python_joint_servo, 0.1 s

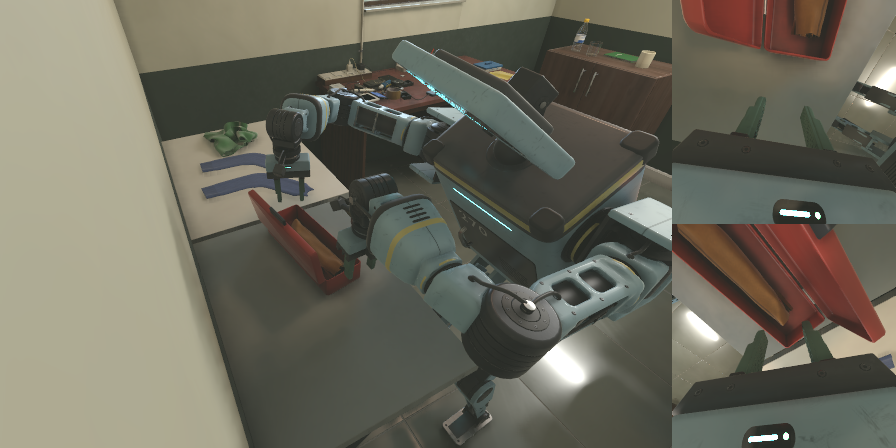R joints 132 67 -87 108 97 -101 -28, 476 -372 152, 2 -1 -100, 94 -35 2, 49. L joints 128 7 -84 98 95 -90 6, 435 -61 137, 4 -10 -99, -100 -9 -3, 50. Torso joints 354. Base. Camera 730 409 719, -35 -69 -64, -89 46 -1
right.servo_j([2.308, 1.169, -1.527, 1.879, 1.693, -1.757, -0.489])
right.gripper.move(0.049)
left.servo_j([2.226, 0.129, -1.460, 1.710, 1.665, -1.579, 0.105])
left.gripper.move(0.050)
torso.move(0.354)
base.move(0.000, 0.000, 0.000)

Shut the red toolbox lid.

right.servo_j([2.331, 1.123, -1.508, 1.857, 1.717, -1.793, -0.303])
right.gripper.move(0.055)
left.servo_j([2.222, 0.237, -1.450, 1.763, 1.692, -1.639, 0.000])
left.gripper.move(0.056)
